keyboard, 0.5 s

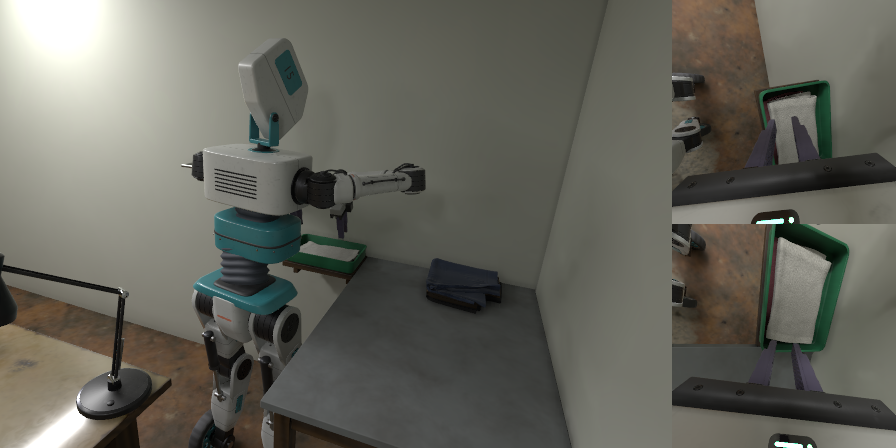R 65 575 1576, 12 93 34, 31 -36 88, 29. L -126 576 1644, 12 93 34, 31 -36 88, 29. Base. Camera 751, 2 32 95, 100 -6 0

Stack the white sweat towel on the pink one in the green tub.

R> r56 z52 L> r56 z51
